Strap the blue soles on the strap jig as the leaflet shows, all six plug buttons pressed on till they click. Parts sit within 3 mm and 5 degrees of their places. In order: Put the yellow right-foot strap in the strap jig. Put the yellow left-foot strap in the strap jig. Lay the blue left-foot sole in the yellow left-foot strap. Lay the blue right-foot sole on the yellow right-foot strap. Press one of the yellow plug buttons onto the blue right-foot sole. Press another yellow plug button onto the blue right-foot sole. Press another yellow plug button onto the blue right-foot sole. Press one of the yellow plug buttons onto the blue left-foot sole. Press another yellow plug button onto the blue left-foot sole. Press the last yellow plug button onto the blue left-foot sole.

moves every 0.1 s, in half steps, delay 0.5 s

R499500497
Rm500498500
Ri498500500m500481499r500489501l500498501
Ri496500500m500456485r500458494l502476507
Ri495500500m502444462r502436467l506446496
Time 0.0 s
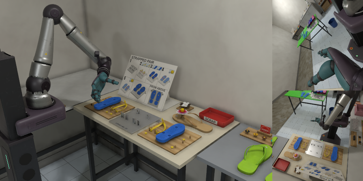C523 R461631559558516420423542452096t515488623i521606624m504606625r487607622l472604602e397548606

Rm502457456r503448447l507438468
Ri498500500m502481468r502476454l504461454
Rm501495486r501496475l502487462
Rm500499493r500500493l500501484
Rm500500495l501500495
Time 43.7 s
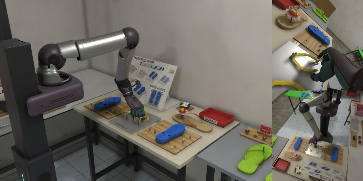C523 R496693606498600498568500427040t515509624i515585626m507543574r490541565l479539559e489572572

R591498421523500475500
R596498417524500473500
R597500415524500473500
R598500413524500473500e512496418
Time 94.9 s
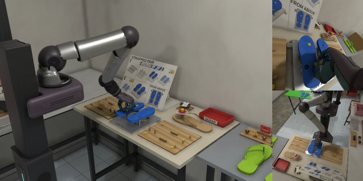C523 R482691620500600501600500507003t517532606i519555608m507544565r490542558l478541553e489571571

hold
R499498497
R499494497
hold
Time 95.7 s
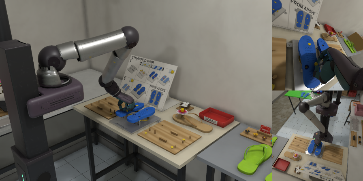C523 R482691620500600501600500507003t517532606i519555608m507544565r490542558l478541553e489571571

R499504497
R498506499
R498506499
hold
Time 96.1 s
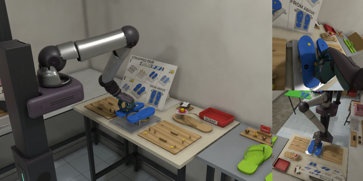C523 R482690620500600501600500507003t517532606i519555608m507544565r490542558l478541553e489570571

hold
hold
hold
hold
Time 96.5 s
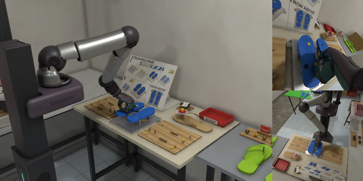C523 R482691619500600501600500507003t517532606i519555608m507544565r490542558l478541553e489571571

R499490502
R498478511
R494476536e493492515
R487480565e486504534
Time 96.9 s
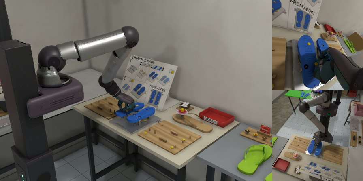C523 R482691619500600501600500507003t517532606i519555608m507544565r490542558l478541553e489571571

R483488598500502500500e478518557
R477496621t501502499e465526577
R476502634e461538584
R474510638
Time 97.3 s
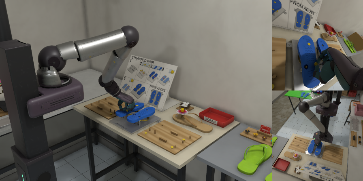C523 R482689620500600501600500507003t517532606i519555608m507544565r490542558l478541553e489569572

R476524627500502500500
R481540611
R485558583
R489570557
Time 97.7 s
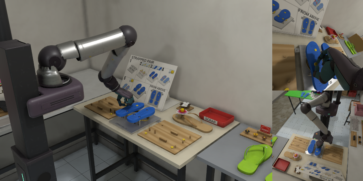C523 R480688633500600500600500506002t518532606i519555608m507544565r490542558l478541553e486572578

R494570532
R498562515
R500540504
hold
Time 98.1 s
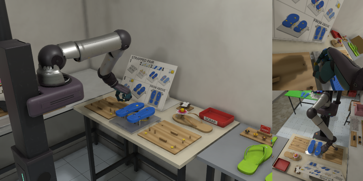C523 R476691654500600500600500505002t518533606i519555609m507544565r490542558l478541553e478580592

hold
hold
R500500496
hold
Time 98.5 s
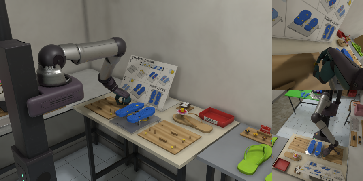C523 R475703662500600500600500505002t518533606i519555609m507544565r490542558l478541553e472591599

hold
hold
hold
Rt500501499i500498499
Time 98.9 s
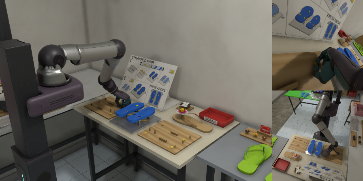C523 R474705662500600500600500505002t518533606i519555608m507544565r490542558l478541553e472592599

Rt499500500i500499500
Rt500498500i500502500
Rt500495500i500505500
Rt500491501i499513500m500500502r500500502l500500502
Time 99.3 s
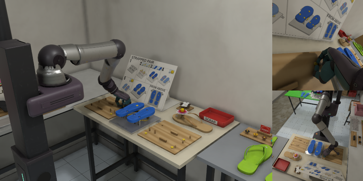C523 R475705662500600500600500505002t518533606i519555608m507544565r490542558l478541553e472592599

Rt499495500m500499505
Rt499499500i498507500m500500506l501498503
Rm500500506r500500502l501498503
Rl500500503
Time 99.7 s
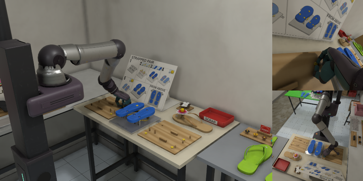C523 R475705662500600500600500505003t518532606i519555608m507544565r490542558l478541553e472592599

Rm500500503r500500502l500500503
Rr500500502
Rr500500502
Rr500500502l500500501
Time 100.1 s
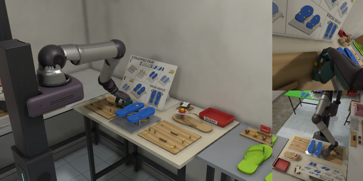C523 R475705662500600500600500505015t517526606i518568608m507544571r490542560l478540555e472592599

Rr500500502
R498494496
R491478487500504500500r500499501l501499501
R481460474500508500500r500499501e514474490
R461456446500516500500e517470485
R439462421500524500500
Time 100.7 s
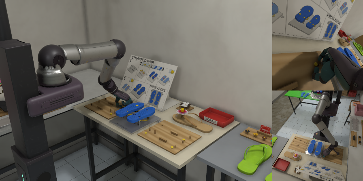C523 R475705662500600500600500505014t517527606i517568608m507544574r490541564l478540559e472592599

R425476402500530500500
R422492396500532500500
R432504409500526500500
R449510432500520500500
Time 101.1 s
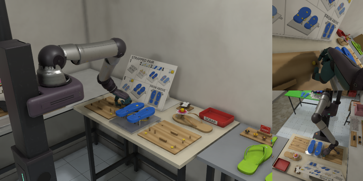C523 R473702660500600500600500502014t517527606i517568608m507544574r490540566l479539560e473590599

R469510459
R485506479
hold
hold
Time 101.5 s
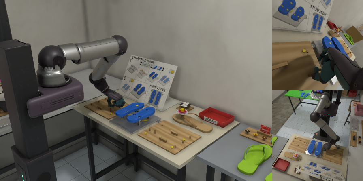C523 R462698645500600501599500487014t517527606i517568608m507544574r490540566l479539560e475586596

hold
R499498497
hold
hold
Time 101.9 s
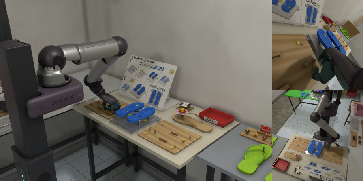C523 R457700639500600501598500480014t517527606i517568608m507544574r490540566l479539560e475588596

hold
R498512496498502499500
R494524494e495524504
R494532494e496530502
R496532495
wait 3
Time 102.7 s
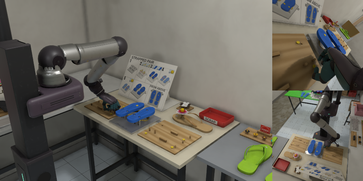C523 R456701638500600500598500480014t517527606i517568608m507544574r490540566l479539560e474589597

R499500497
Rt500505500i501494500
hold
hold
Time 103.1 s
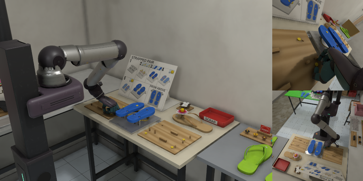C523 R456705638501600500598499479014t517527606i517568608m507544574r490540566l479539560e473592597

Ri500494500
Ri500494500
Rt500501500
Rt500503500i501494499
Rt500500499i500498499
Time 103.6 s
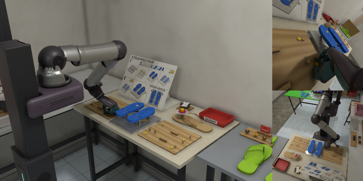C523 R456705638500600500598499479008t517531607i518563608m507544574r490540566l479539560e473593597

Rt501502499i501497498m500500498r500500499l500501498
Rt501502498m500500497r500500497l500500497
Rt501504499i501497499m500500497
Rt500503499m500500497r500500497l501500497
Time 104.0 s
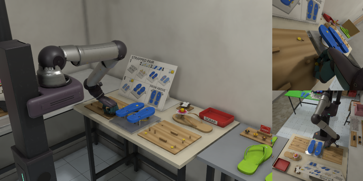C523 R456705638500600500598499479004t517532607i518557609m507544574r490540566l479539560e473593597

Ri500496498m500500497r500500497
Rm500500497l501501498
Rm500500497r500501497l500501498
hold
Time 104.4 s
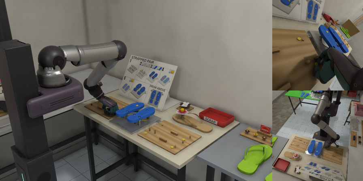C523 R456705638500600500598499479002t518533606i519556608m507544572r490540564l479539558e473593597

R499496497m500500497l500501498
R502472497
R506444494500498500500r499501499l500501499
R519408486500494500500
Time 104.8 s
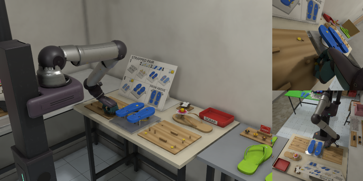C523 R456705638500600500598499479002t518534606i518556608m507544569r490540561l479539555e473593597

R537392472500488500500
R564402451500480500500e550402425
R588426433499474502500e558410402
R604458422499470502500e553428394
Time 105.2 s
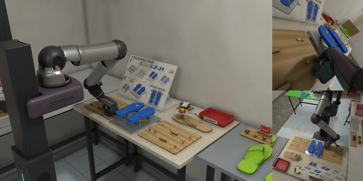C523 R456702638500600500598500480002t518534606i518556608m507544565r490541559l479541553e474590597

R607482421500470500500e548442395
R589502431500474500500e536464414
R567510448500480500500
R539510468500488500500
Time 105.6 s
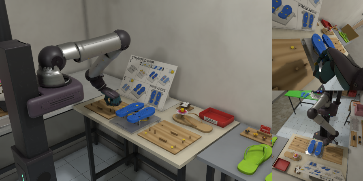C523 R464687632500600500599500488002t518534606i518556608m507544565r490542558l478541553e481575587

hold
hold
hold
R499498497
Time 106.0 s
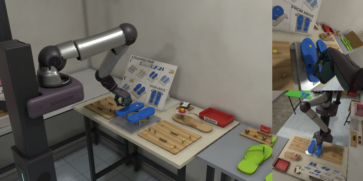C523 R479685622500600500600500502001t518534606i518556608m507544565r490542558l478541553e487568575

hold
hold
hold
hold
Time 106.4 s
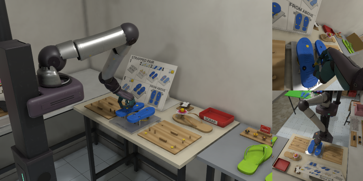C523 R482686620500600499600500506001t518534606i518556608m507544565r490542558l478541553e489567570

R498510496
R498518496501498498500
R498524496
R498522496
R499516497
R499512497
R499508497
R498506499
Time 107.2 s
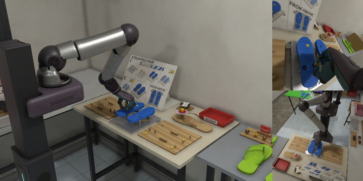C523 R482688619500600500600500507001t518534606i518556608m507544565r490542558l478541553e489569571

R498504499
hold
hold
hold
